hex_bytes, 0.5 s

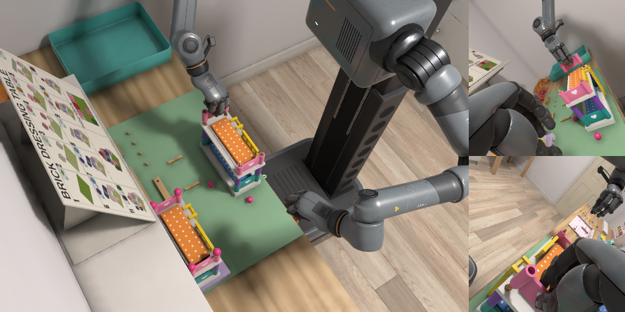R 18 1212 867, 0 100 -6, 69 -4 -72, 0, tips 17 38 123, 24 57 124, 6 53 125, -14 43 56. L 241 1168 521, -26 94 22, 74 34 -58, 22, tips 17 -28 124, 25 -67 124, 6 -66 124, -13 -40 66. Base. Camera 1415, 5 86 50, 100 -6 0

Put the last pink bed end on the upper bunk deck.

8107F28A1800800800FFF800800800800800800800800800800800800800800800800800800C4A800800800800800800800800800800800800800800800
